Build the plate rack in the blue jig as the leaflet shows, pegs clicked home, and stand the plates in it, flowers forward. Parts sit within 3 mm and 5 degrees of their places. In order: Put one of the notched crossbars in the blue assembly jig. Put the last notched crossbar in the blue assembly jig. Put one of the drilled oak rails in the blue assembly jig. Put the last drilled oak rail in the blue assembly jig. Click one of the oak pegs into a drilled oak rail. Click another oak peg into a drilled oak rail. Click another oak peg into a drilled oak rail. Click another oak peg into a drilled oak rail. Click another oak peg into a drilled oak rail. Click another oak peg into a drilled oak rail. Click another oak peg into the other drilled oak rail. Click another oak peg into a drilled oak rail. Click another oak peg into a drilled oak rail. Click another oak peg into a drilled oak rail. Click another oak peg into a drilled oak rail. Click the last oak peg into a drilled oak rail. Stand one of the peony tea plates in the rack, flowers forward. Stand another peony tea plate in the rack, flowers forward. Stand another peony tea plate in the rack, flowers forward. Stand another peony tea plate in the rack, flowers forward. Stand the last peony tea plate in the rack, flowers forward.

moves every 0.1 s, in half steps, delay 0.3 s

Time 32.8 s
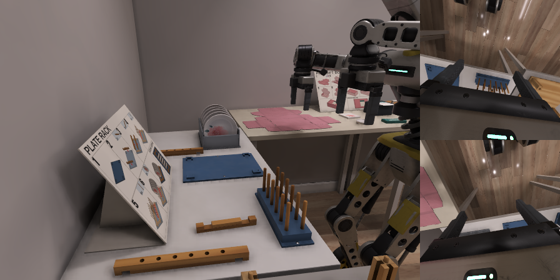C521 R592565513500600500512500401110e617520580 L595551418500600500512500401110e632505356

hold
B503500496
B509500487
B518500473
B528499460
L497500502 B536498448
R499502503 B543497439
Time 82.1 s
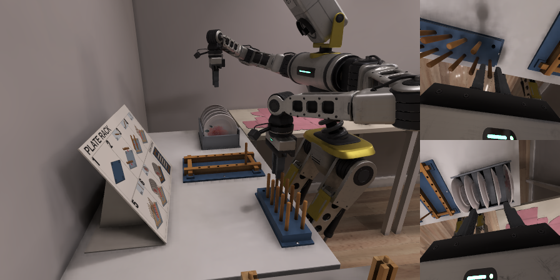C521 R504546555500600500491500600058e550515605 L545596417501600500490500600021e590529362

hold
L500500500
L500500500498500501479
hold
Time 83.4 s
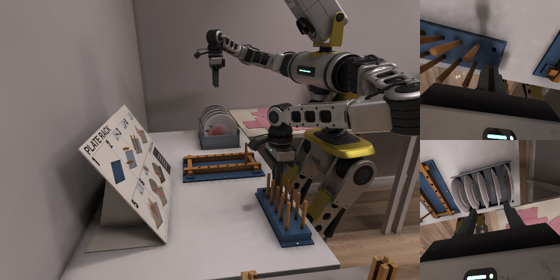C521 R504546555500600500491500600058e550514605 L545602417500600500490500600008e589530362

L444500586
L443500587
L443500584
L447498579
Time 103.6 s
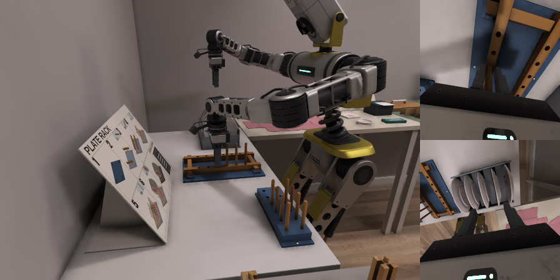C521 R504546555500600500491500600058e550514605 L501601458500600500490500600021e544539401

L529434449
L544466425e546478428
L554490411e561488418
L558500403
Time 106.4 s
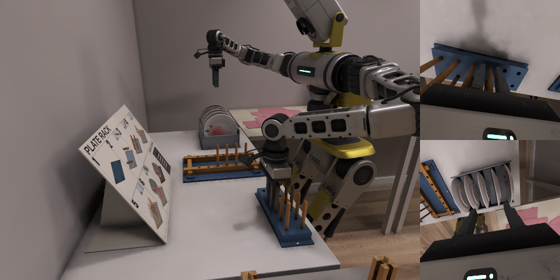C521 R504546555500600500491500600058e550515605 L537605398500600500490500600021e596532361

hold
hold
hold
L500496500
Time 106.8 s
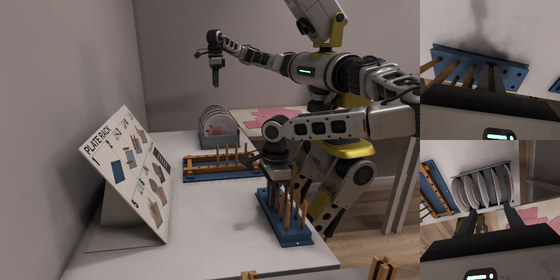C521 R504546555500600500491500600058e550515605 L537605398500600500490500600008e596532361

L500474500
L496454505
L479452526
L456462553
L441480571
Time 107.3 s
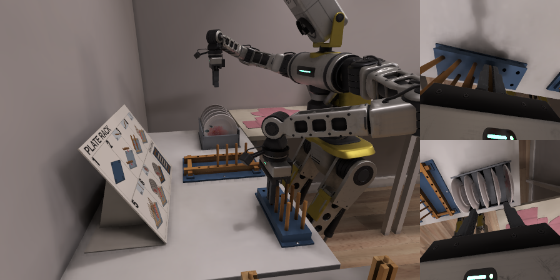C521 R504546555500600500491500600058e550515605 L537602398500600500490500600008e596531361

L435494580
L434500581
L432500582e408504550
L432500582
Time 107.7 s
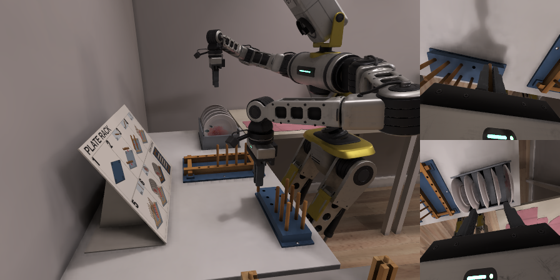C521 R504546555500600500491500600058e550515605 L527595410500600500490500600008e585531363

L434500581
L434500581
L434500581
L435500580
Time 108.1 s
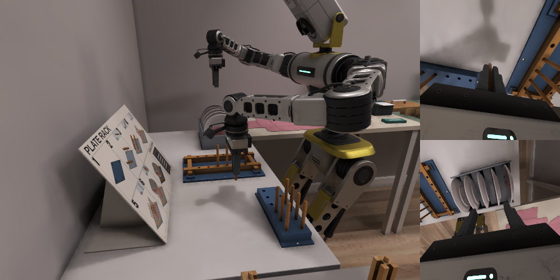C521 R504546555500600500491500600058e550515605 L513595428500600500490500600008e565533374

L439500575
L452500558
L468500538
L485500517
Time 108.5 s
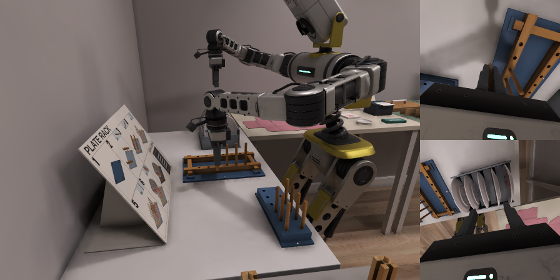C521 R504546555500600500491500600058e550515605 L499595445500600500490500600008e550535390

hold
hold
L497502517
L495504532
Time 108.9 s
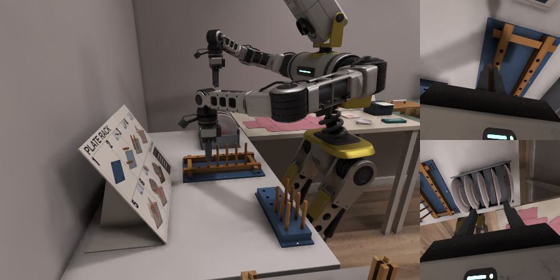C521 R504546555500600500491500600058e550515605 L493595452500600500490500600008e544535400

L497508528
L499514513
L499518506
L499520503
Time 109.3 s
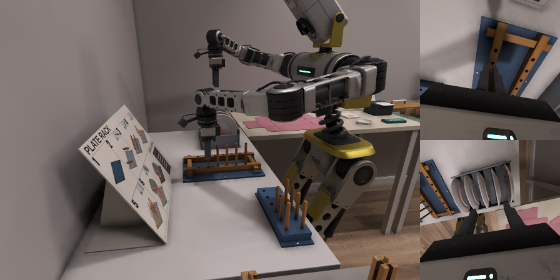C521 R504546555500600500491500600058e550515605 L493596456500600500490500600008e542535403

L500524500
L500528500
L500530500
L500530500
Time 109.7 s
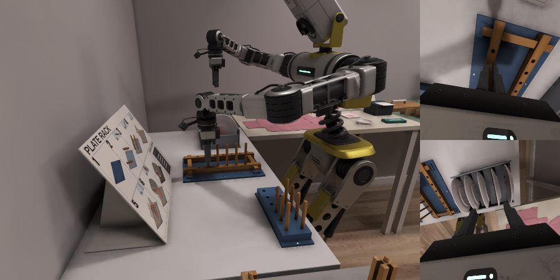C521 R504546555500600500491500600058e550515605 L493600457500600500490500600008e542537405

hold
L499522498
hold
hold
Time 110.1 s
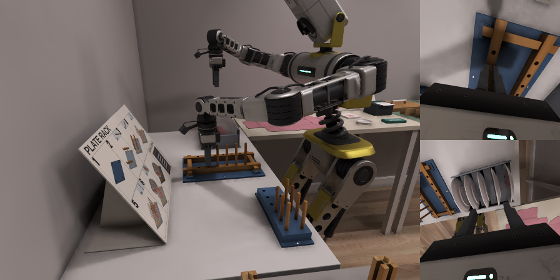C521 R504546555500600500491500600058e550515605 L493603457500600500490500600008e542539406

L500512500
L500504500500500500513
L500502500
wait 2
L499494498
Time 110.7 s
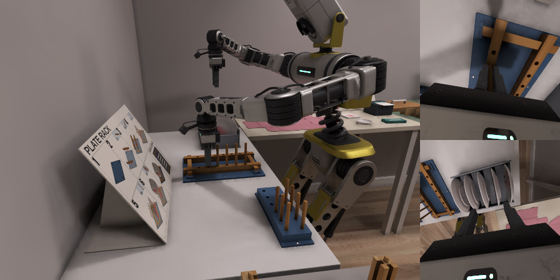C521 R504546555500600500491500600058e550515605 L493603457500600500490500600021e542539406

L499472498
L500446500
L501420502
L502406496
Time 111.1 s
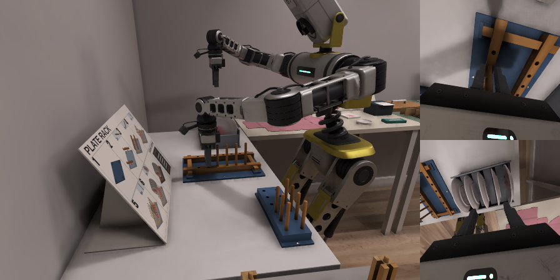C521 R504546555500600500491500600058e550515605 L493603457500600500490500600021e542539405

L522420476
L545450453
L562478434
L570494424
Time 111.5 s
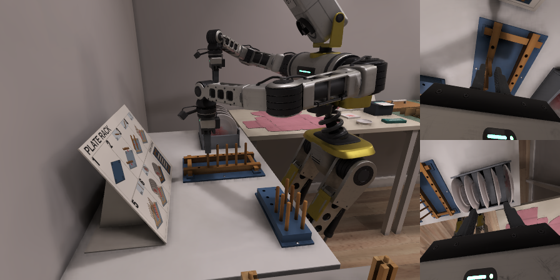C521 R504546555500600500491500600058e550515605 L493587457499600500490500600021e542531404

L573500422
L575502421
L575502421
L575502421e584492434
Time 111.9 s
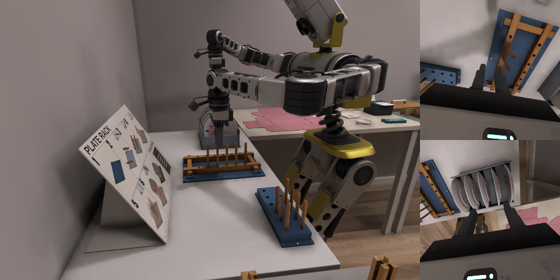C521 R504546555500600500491500600058e550515605 L505580444499600500490500600021e550528388

L573502422
L573500422
L575500421
L575500421
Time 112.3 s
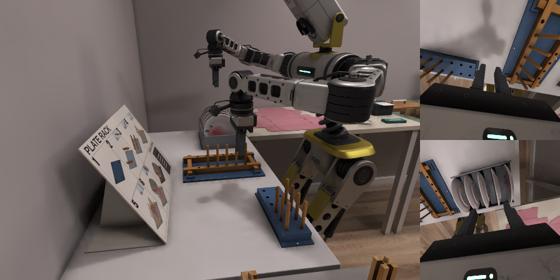C521 R504546555500600500491500600058e550515605 L520580427499600500490500600021e567528372

L572502425
L567504431
L546516450
L524526474
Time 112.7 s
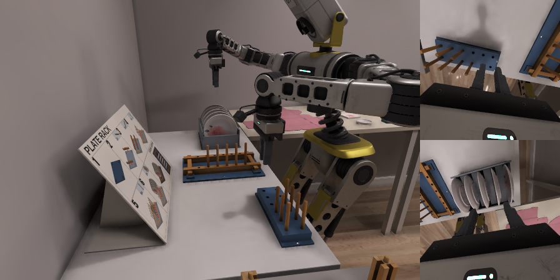C521 R504546555500600500491500600058e550514605 L536580410499600500490500600021e590527362

L508520490
hold
L500500500
hold
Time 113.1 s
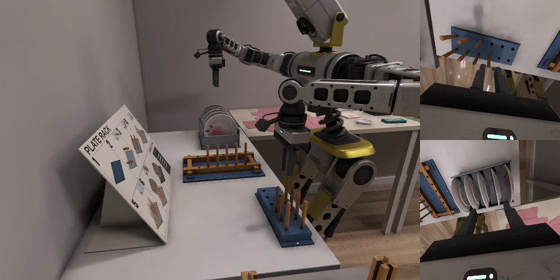C521 R504546555500600500491500600058e550514605 L547583400499600500490500600021e607526359

hold
hold
L500526500
L501554502
L501576502
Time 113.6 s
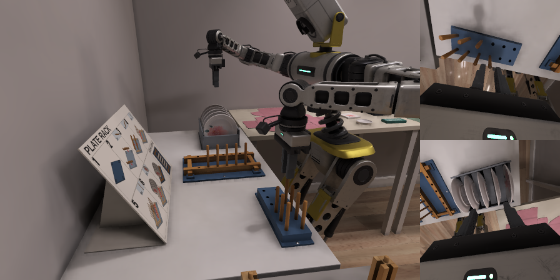C521 R504546555500600500491500600058e550514605 L547584399500600500490500600021e607526359

L500584500
L502572499
L500550500
L500526500
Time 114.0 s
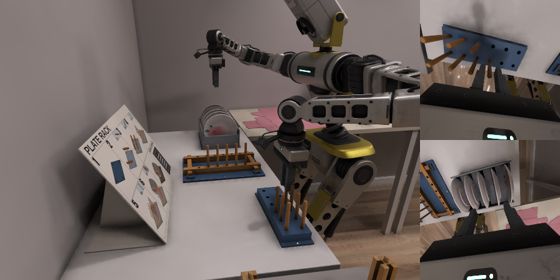C521 R504546555500600500491500600058e550514605 L547596400500600500490500600021e606528359

hold
hold
L500498500500500500479
hold
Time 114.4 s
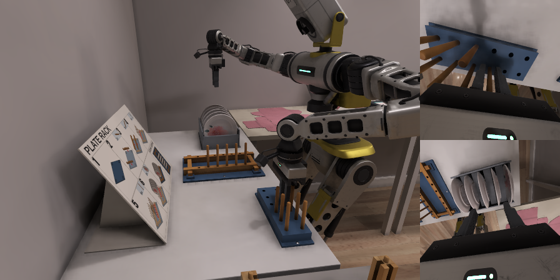C521 R504546555500600500491500600058e550514605 L547606400500600500490500600021e604531360

L500500500
hold
L500496500
L500474500
L495454503
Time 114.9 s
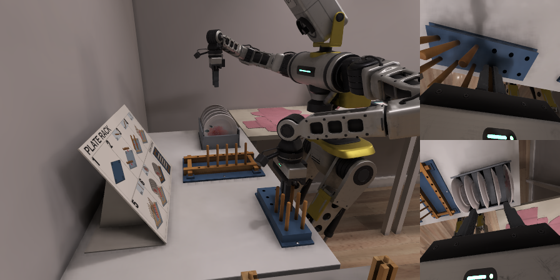C521 R504546555500600500491500600058e550514605 L547605400500600500490500600008e604531360

L472452523
L445464544e431502508
L428480558e401504518
L421492565
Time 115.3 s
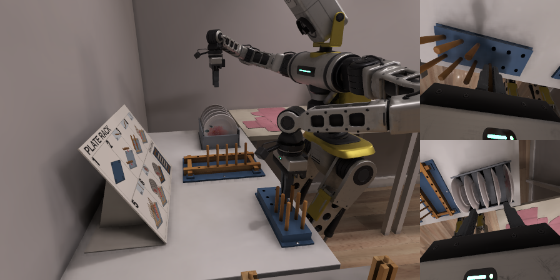C521 R504546555500600500491500600058e550514605 L546599400500600500490500600008e605530359

L418498567
L418500567
L418500567
L419500569
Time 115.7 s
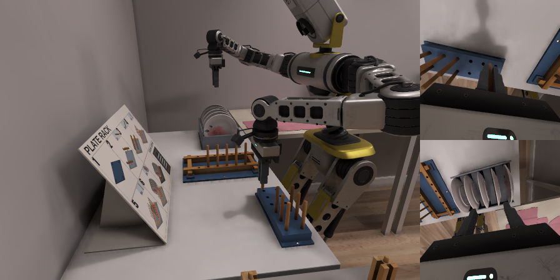C521 R504546555500600500491500600058e550515605 L533595411500600500490500600008e586531363

L419500569
L418500567
L419500566
L419500566
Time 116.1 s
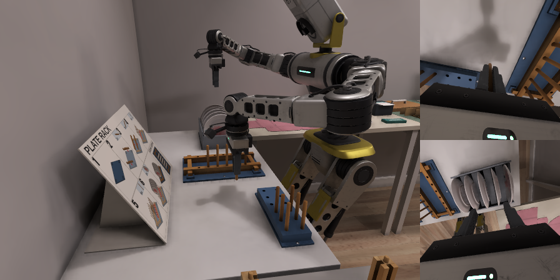C521 R504546555500600500491500600058e550515605 L513595428501600500490500600008e565534374

L420500563
L425500560
L440500547
L459500532
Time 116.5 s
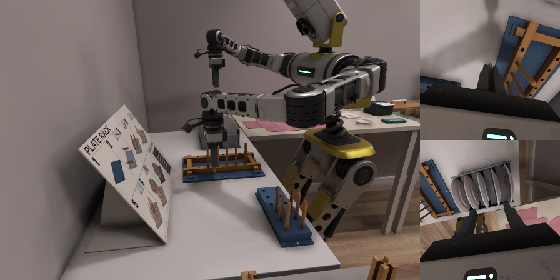C521 R504546555500600500491500600058e550515605 L498595440501600500490500600008e550535390

L480500513
L495500503
hold
hold
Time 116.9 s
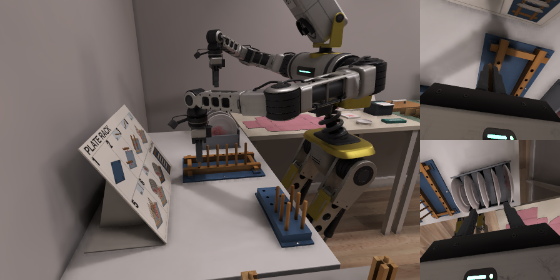C521 R504546555500600500491500600058e550515605 L485595451500600500490500600008e541535406

L498502516
L497504531
L498510530
L498514516
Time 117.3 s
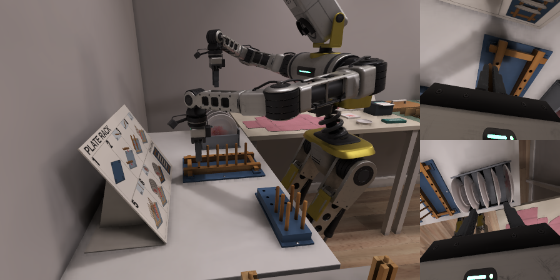C521 R504546555500600500491500600058e550515605 L484595451500600500490500600008e541535406

L501518504
L500520500
L500524500
L500526500
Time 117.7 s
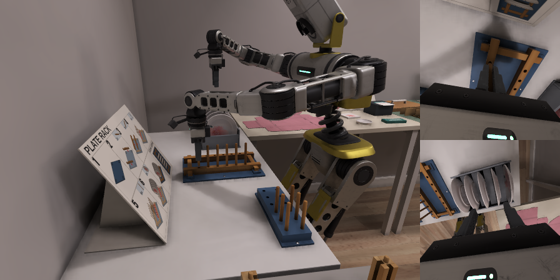C521 R504546555500600500491500600058e550515605 L484597456500600500490500600008e540536411

L500530500
L500532500
L500530500
hold
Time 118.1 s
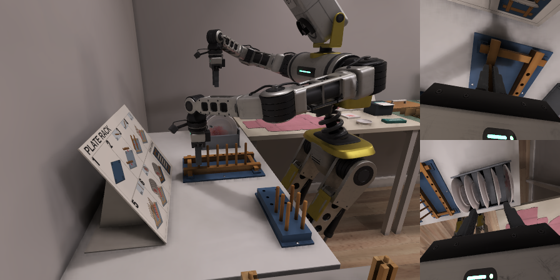C521 R504546555500600500491500600058e550515605 L484601456499600500490500600008e540538411

hold
L500512500
L500504500502500499513
L500502500
L501500502
hold
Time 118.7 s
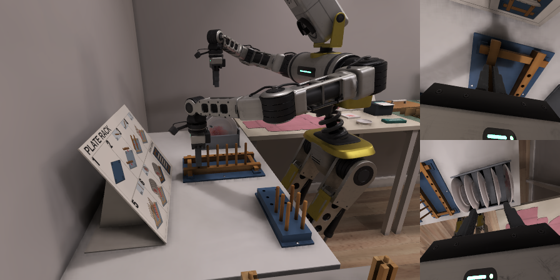C521 R504546555500600500491500600058e550515605 L484603456499600500490500600008e540539412

L500494500
L499474498
L500446500
L500420500
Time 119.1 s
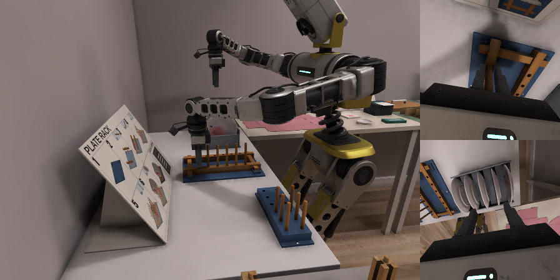C521 R504546555500600500491500600058e550515605 L484603457500600500490500600021e540539411

L502406496
L515408480
L533424459
L551456437
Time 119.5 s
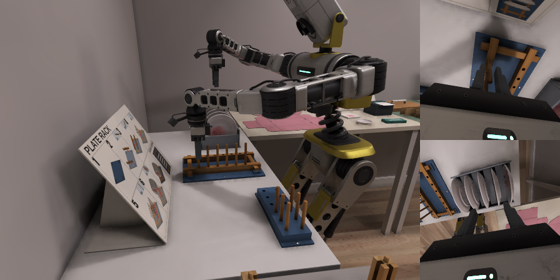C521 R504546555500600500491500600058e550515605 L484592457500600501490499600021e539534410

L562486424
L567500417
L567502417
L568502418
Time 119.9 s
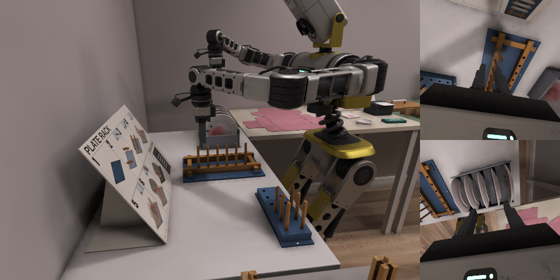C521 R504546555500600500491500600058e550515605 L491577449499600501490499600021e543527399

L568502418e573496429
L568502418e577494436
L568500418
L567502417
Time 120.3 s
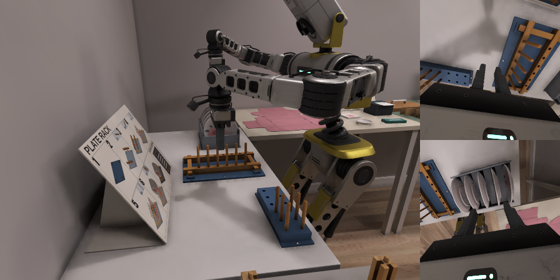C521 R504546555500600500491500600058e550515605 L503576433499600501490499600021e557528381

L567500417499500498500
L567500417
L566502419
L562512424
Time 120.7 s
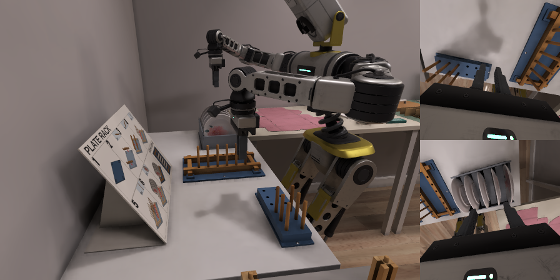C521 R504546555500600500491500600058e550514605 L519577413499600501490499600021e576527367

L555522432
L535532455
L515536480
L504524495
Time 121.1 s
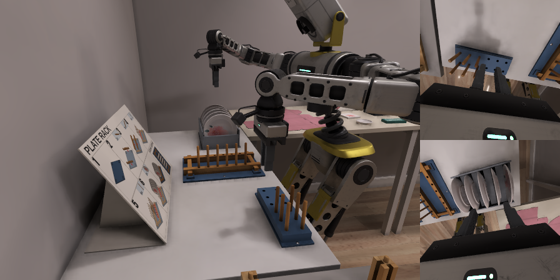C521 R504546555500600500491500600058e550514605 L532577398500600500490500600021e596526360

hold
hold
hold
hold
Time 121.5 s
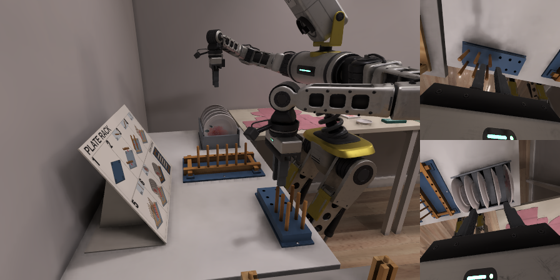C521 R504546555500600500491500600058e550514605 L538584390500600500490500600021e604527359

hold
L498526501
L497554502
L498578501
L499584498
L500572500
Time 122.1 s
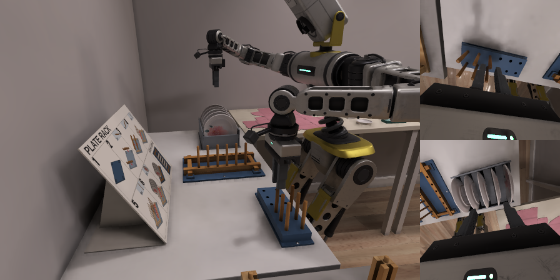C521 R504546555500600500491500600058e550514605 L538588390500600500490500600021e604527359

L500550500
L500526500
hold
hold
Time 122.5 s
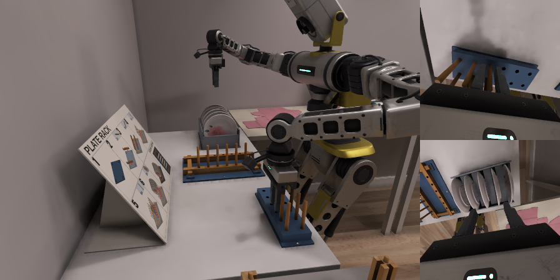C521 R504546555500600500491500600058e550514605 L538602390501600500490500600021e601531360

L500498500500500500479
hold
hold
hold
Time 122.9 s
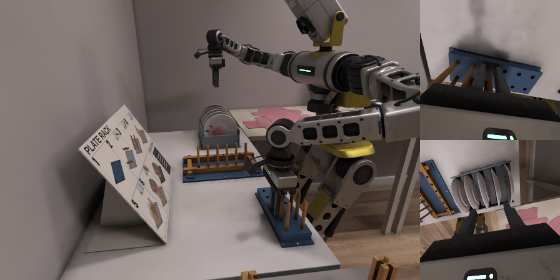C521 R504546555500600500491500600058e550514605 L538606390500600500490500600015e601532360

L500496500
L500472500
L500444500
L499416503
L500402507
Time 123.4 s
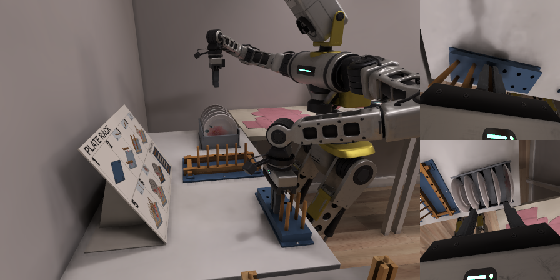C521 R504546555500600500491500600058e550514605 L538605390500600500490500600008e601532360

L496400527
Re499500498 L493412550e468480502
L489438577
L487464595
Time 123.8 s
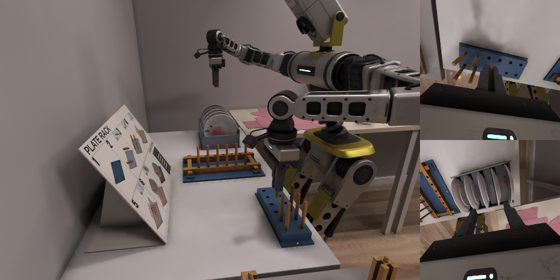C521 R504546555500600500491500600058e550514605 L538586391500600500490500600008e603528360

L486486608
L484498609
L485502611e406498536
L485500611
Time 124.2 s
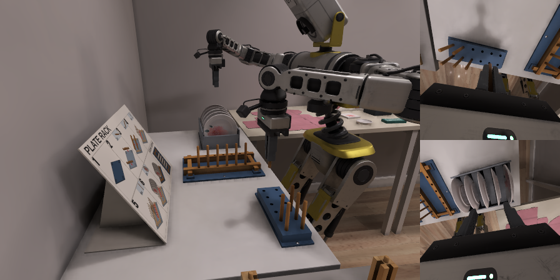C521 R504546555500600500491500600058e550514605 L536574408500600500490500600008e592526361

L485500611
L484500609
L486500608
L486500608
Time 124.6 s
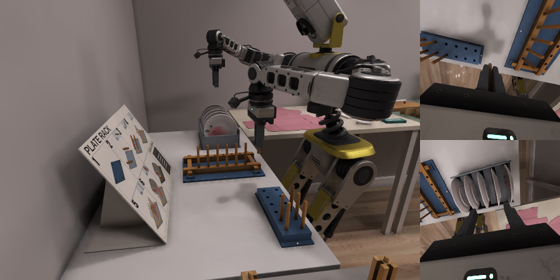C521 R504546555500600500491500600058e550515605 L532574432500600500490500600008e572526369

L484502609
L486506608
L488522604
L489542594
